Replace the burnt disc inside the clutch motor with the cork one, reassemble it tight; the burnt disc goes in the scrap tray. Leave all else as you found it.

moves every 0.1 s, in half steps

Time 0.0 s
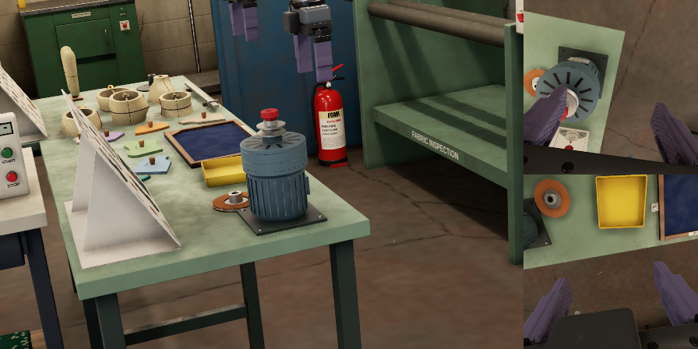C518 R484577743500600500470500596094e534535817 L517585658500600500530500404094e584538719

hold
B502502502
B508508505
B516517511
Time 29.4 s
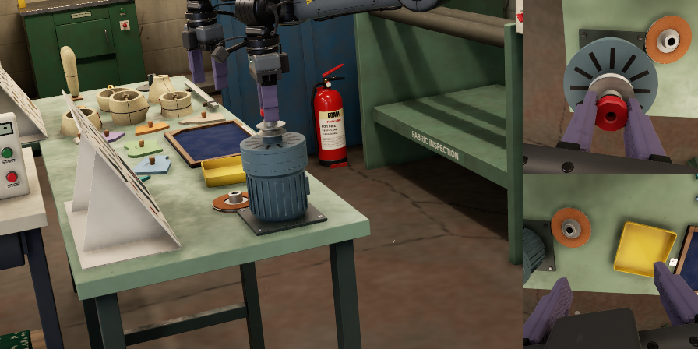C518 R463598723500600500447500585094e537538773 L494607672500600500478500598032e570546648

hold
L500496500500498500500
hold
L500496500500500500512
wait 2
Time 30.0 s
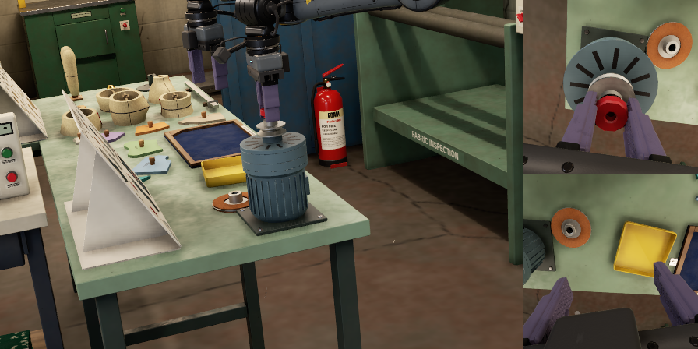C518 R462598723500600500447500585094e537538773 L494607672500600500474500597032e570545648

hold
hold
hold
L503502499500504500500
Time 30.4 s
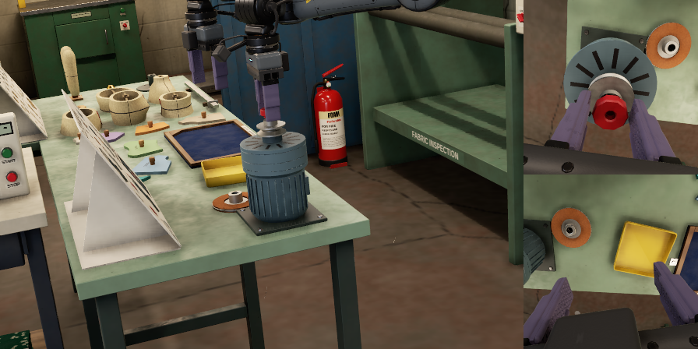C518 R462598723500600500447500585094e537538773 L494606672500600500475500597044e569545647

L503504499500516500500
L500504500500534500500
L500502500500564500500
L500500500500592500500
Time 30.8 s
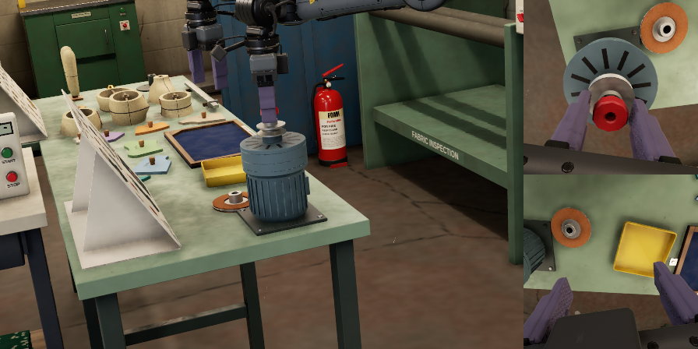C518 R462598723500600500447500585094e537538773 L494607671500600500512500599044e572546648

L501500498500604500500
L500500500500606500500
L500500500499604502500
L500500500501604503500
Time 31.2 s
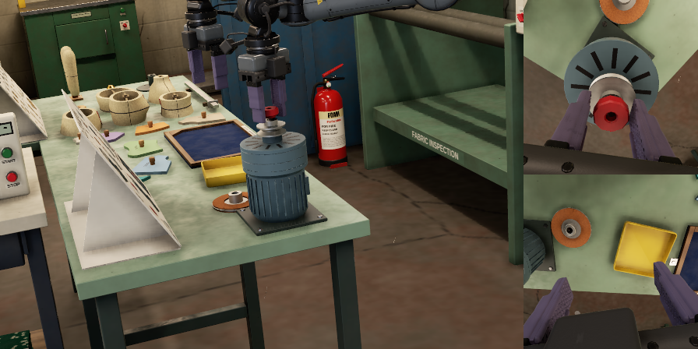C518 R462598723500600500447500585094e537538773 L494607671500600499581501559044e576545646

L500500500502606501500
L499498502500606500500
L500500500500604500500
L501500498500604500500
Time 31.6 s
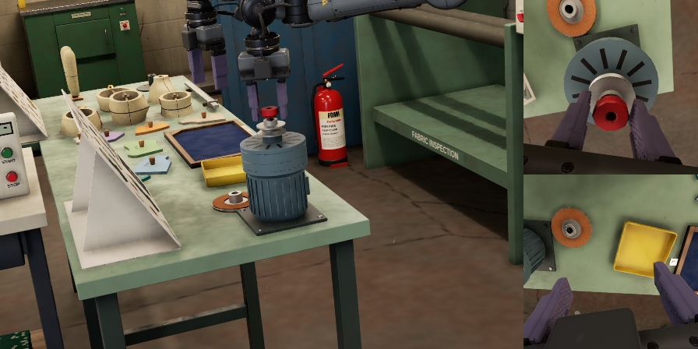C518 R462598723500600500447500585094e537538773 L494607671500600500598500481044e580545646

L500500500500606500500
L500500500500606500500
L500500500500606500500
L500500500500604500500
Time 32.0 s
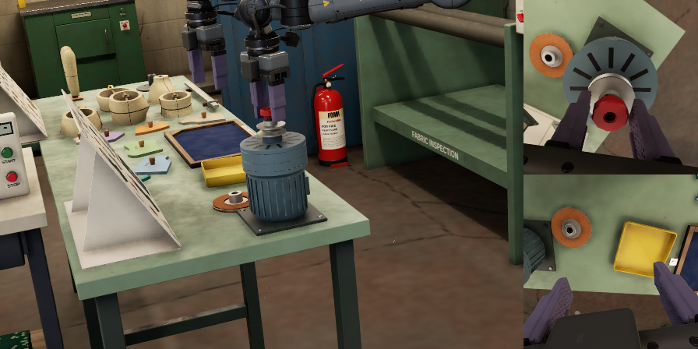C518 R463598723500600500447500585094e537538773 L494607671500600500553500415044e581545647

L500500500500604500500
L499500502500604500500
L499500502500606500500
L498498499500606500500
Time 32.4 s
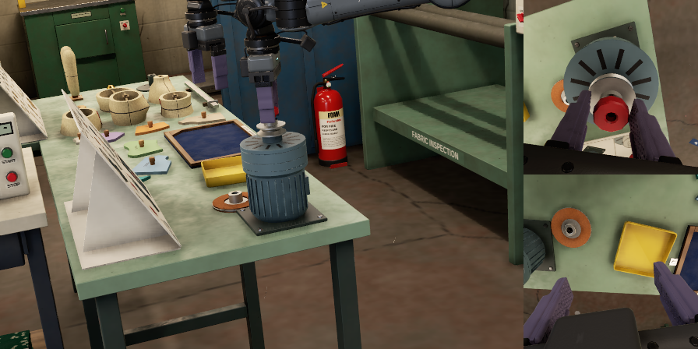C518 R462598723500600500447500585094e537538773 L494607672500600500474500403044e580545648

L500500500500604500500
L500500500500606500500
L500500500500604500500
L500500500500604500500
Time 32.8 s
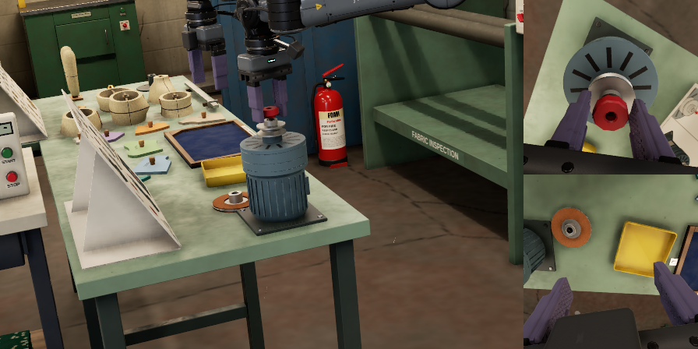C518 R462598723500600500447500585094e537538773 L494607672500600500412500453044e578545649

L500500500500606500500
L500500500500606500500e471502510
L500500500500606500500
L499500497498604499500e483500506
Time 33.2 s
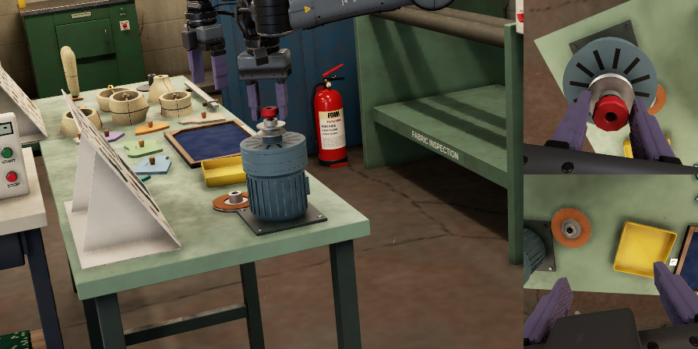C518 R462598723500600500447500585094e537538773 L494607671499600500406499533044e572546651

L500500500498604499500e494500504
L502500501500606500500e499500502
L500500500500606500500e500500500
L500500500500598500500e500500500
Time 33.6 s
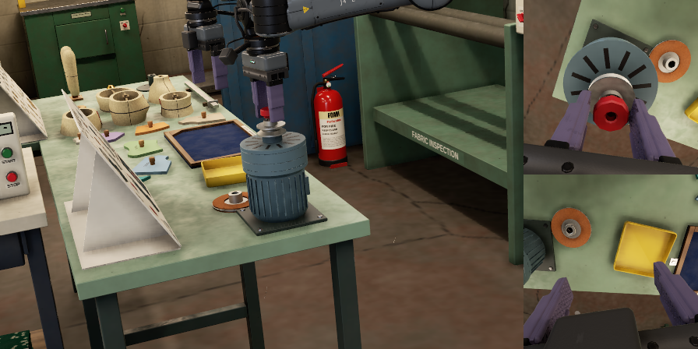C518 R462598723500600500447500585094e537538773 L494607671500600500458500591044e572546651

L500500500500560500500
L500500500500520500500
hold
L500500500500500500460
L500500500500500500460
L500500500500498500460
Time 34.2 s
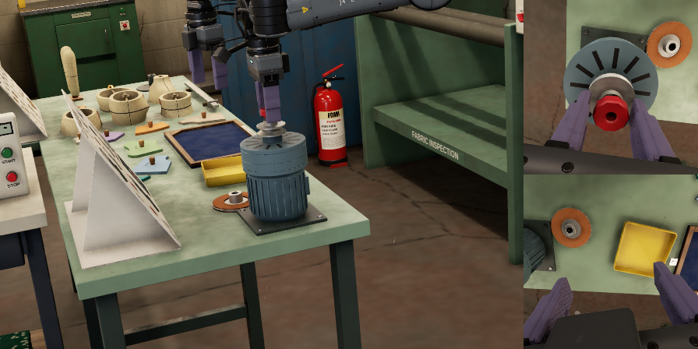C518 R462598723500600500447500585094e537538773 L494607671500600500475500597044e571545651

hold
hold
L500500500500500500467
L500500500500498500500
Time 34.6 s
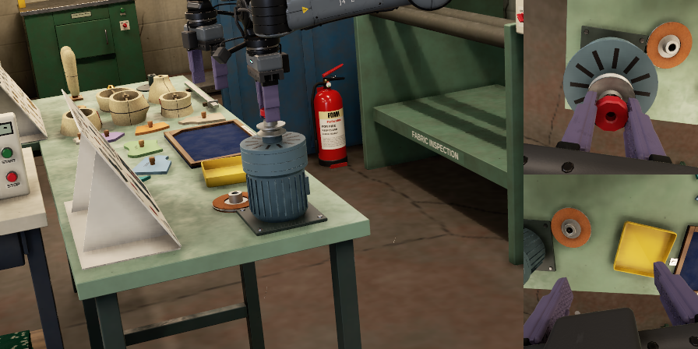C518 R462598723500600500447500585094e537538773 L494607671500600500474500597032e571545651

L500498500500486500500
L500496500500466500500
L500494500500434500500
L500494500500408500500
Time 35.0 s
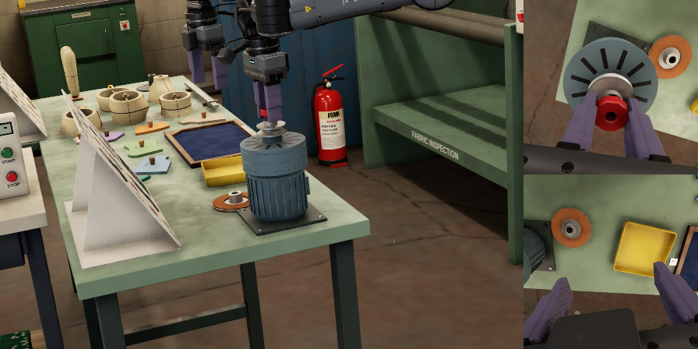C518 R463598723500600500447500585094e537538773 L494607671500600500448500586032e573546651

L500494500500396500500
L500494500500394500500
L500494500500392500500
L500494500502392501500
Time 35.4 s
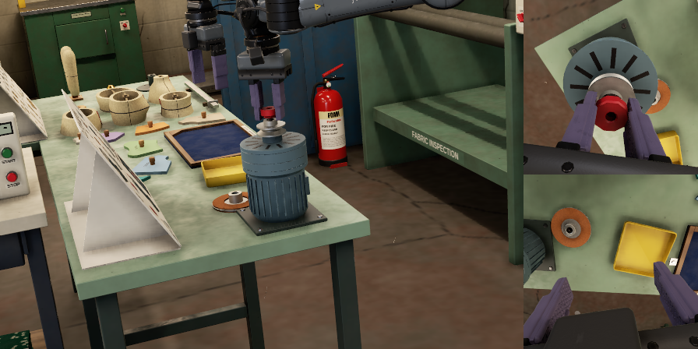C518 R463598723500600500447500585094e537538773 L494607671500600500402500522032e578545649

L500494500502392501500
L500494500502392501500
L500494500502394501500
L500494500502394501500
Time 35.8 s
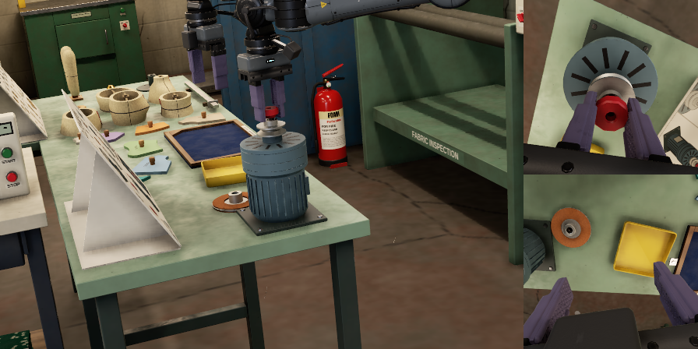C518 R462598723500600500447500585094e537538773 L494607671500600500417500444032e580545648

L500494500502392501500
L500494500502392501500
L500494500502394501500
L500494500502394501500
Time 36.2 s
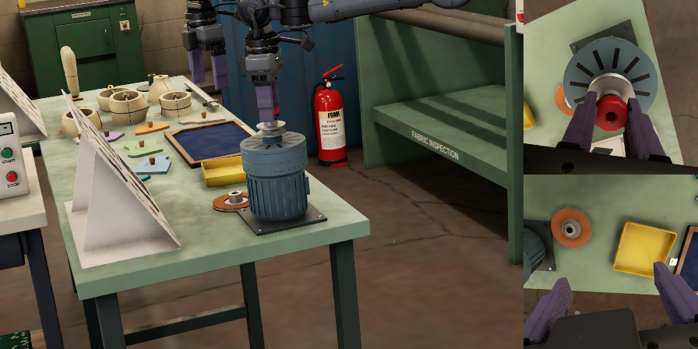C518 R462598723500600500447500585094e537538773 L494607671500600500485500401032e581545646

L500494500502394501500
L500494500502394501500
L500494500502394501500
L500494500502394501500
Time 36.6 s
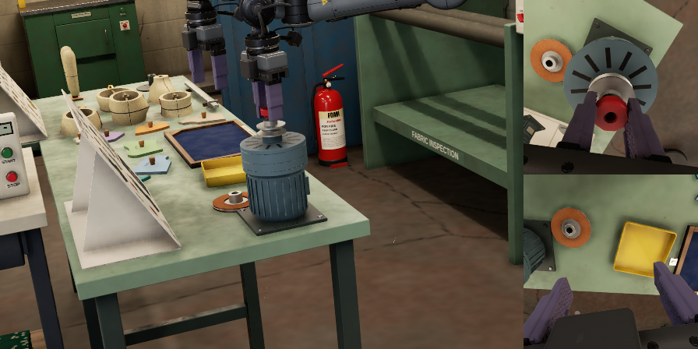C518 R462598723500600500447500585094e537538773 L494607671500600500562500422032e579545646

L500494500502394501500
L500494500502394501500
L500494500502396501500
L500494500502396501500
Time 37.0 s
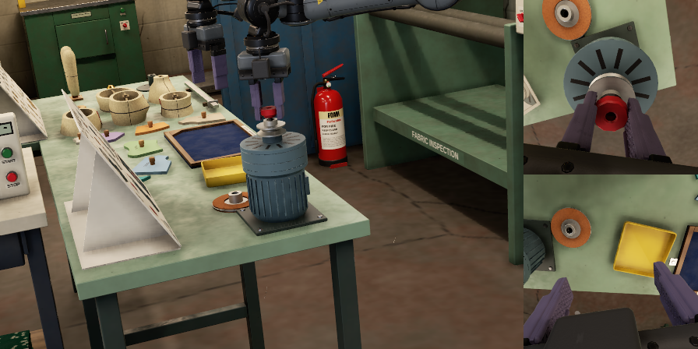C518 R462598723500600500447500585094e537538773 L494607671500600500600500492032e576545646

L500494500502394501500
L500494500502394501500
L500494500502394501500
L500494500500394500500e484502498
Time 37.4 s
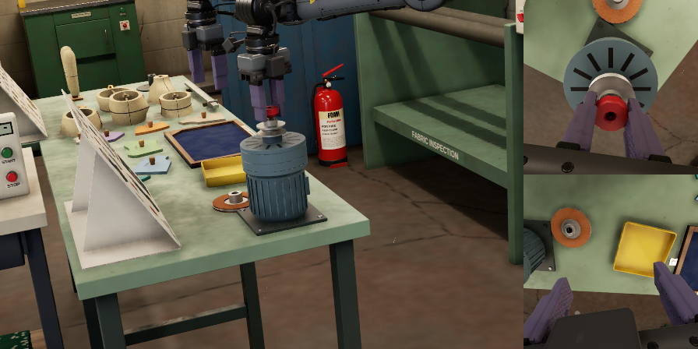C518 R462598723500600500447500585094e537538773 L494607672500600500574500567032e571545647

L500494500500394500500e495500496
L500494500502394501500e498500495
L500494500500396500500e494500493
L500494500500402500500
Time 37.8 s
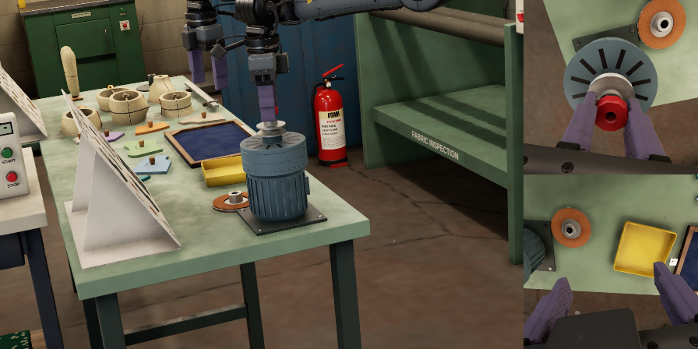C518 R462598723500600500447500585094e537538773 L494606672500600500501500600032e570545647

L501498498500440500500e495500496
L500502500500480500500
hold
hold
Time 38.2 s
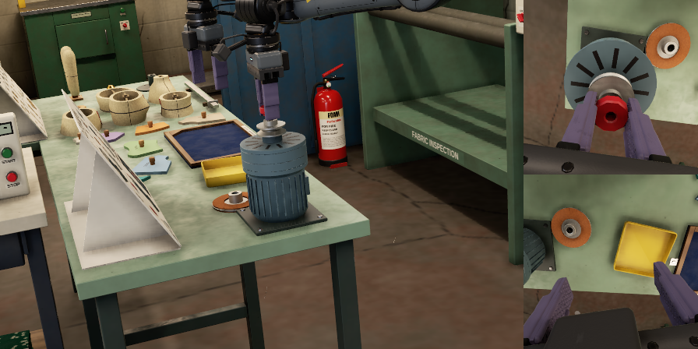C518 R463598723500600500447500585094e537538773 L494606672499600500474500597032e569545647

L500490500
L501478498
L502468494
L509466486e498494448
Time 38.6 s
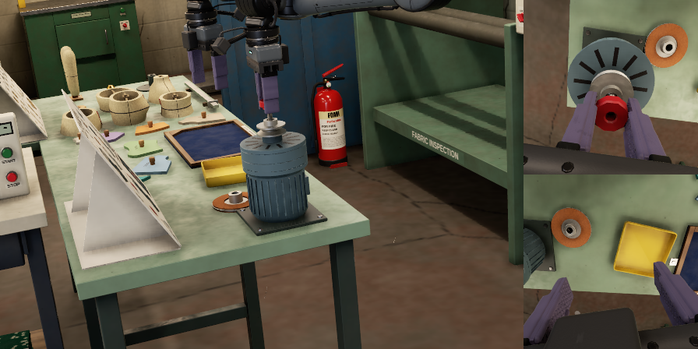C518 R462598723500600500447500585094e537538773 L494602671499600500474500597032e567545639

L518476468e521494455
R502500494500500500482 L532490450
R513502477 L544498429
R526502454 L553500411
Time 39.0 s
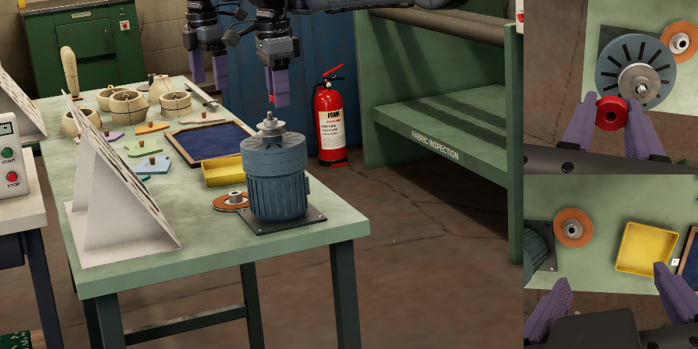C518 R464598720500600500447500585091e536538775 L501598660499600500474500597032e575544631

R541504430 L557500404e588490493
R549506414 L555500405e586490509
R553506409 L555502405e575490522
R554504407 L553502405e570490541
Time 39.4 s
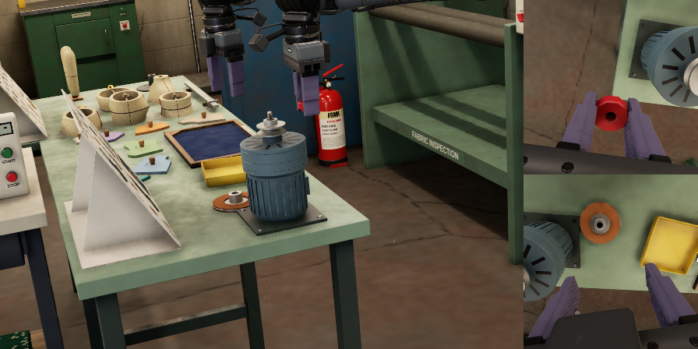C518 R474599703500600500447499585076e523540779 L514598640499600501474499597032e594541633

R556504408 L555502405e557492553
R557506406 L555502410e538494553
R555506405 L543500426e519496541
R551504410 L529500447
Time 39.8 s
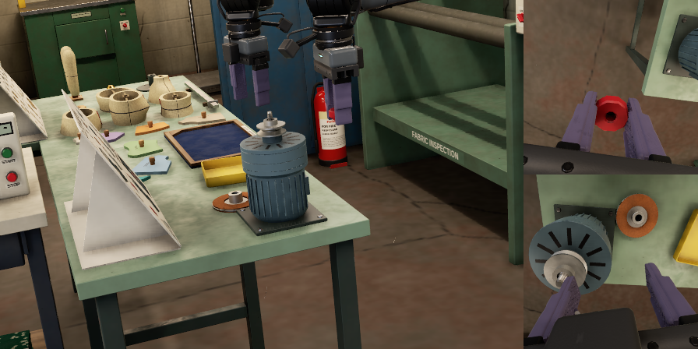C518 R487601683499600501447499585076e511544770 L526598621499600501474499597032e603540645

R542502428 L514502473
R530500449 L505502493
R515500476
hold
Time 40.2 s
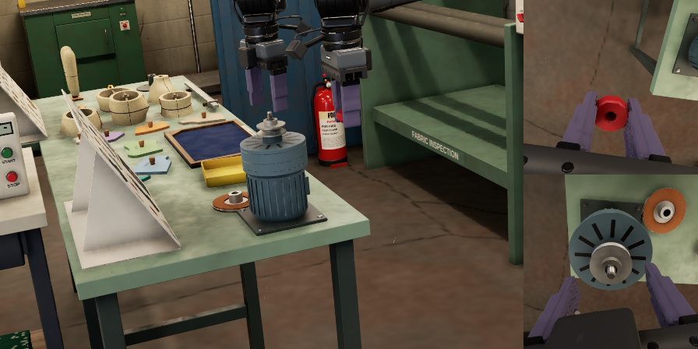C518 R494601671500600500447500585076e508545761 L528598617500600500475500597032e603540647

hold
R498500499
hold
R500508500
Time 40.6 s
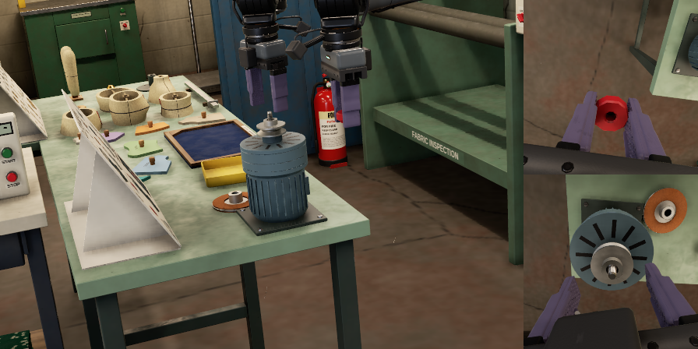C518 R494601671500600500447500585076e509545761 L528598617499600500474500597032e603540647

R499524502
R499538502
R499544502
R500540500
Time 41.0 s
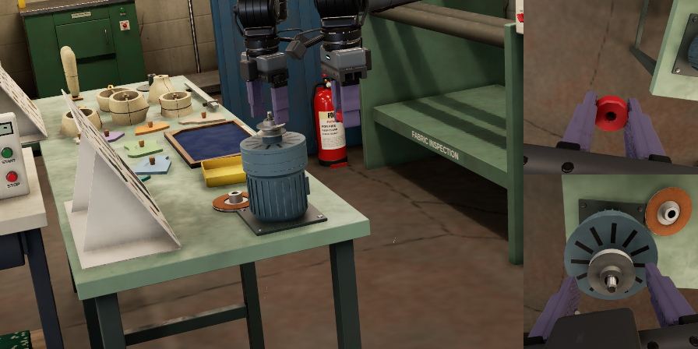C518 R494609672500600500447500585076e509545760 L528598617499600500474500597032e603540647

R500532500
R500520500
R502508501
hold
